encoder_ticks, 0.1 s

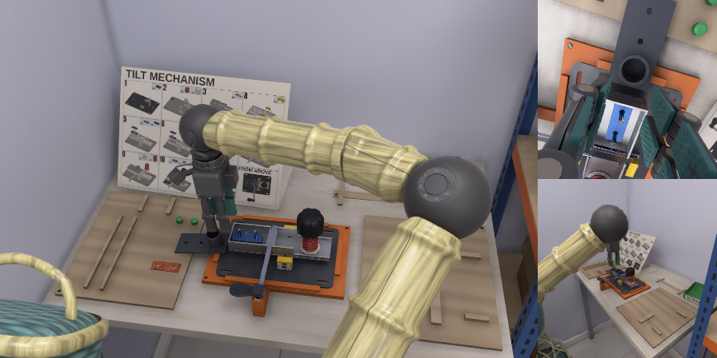R joints 133 31 60 106 -57 -81 -25, 672 -83 101, -2 -6 -100, 100 -7 -1, 40. Torso joints 425. Camera -174 -304 967, 74 10 -66, 10 -99 -4
3563,2406,2726,3253,1401,1128,1764,40,425

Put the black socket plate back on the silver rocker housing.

3548,2330,2724,3228,1401,1133,1794,71,425
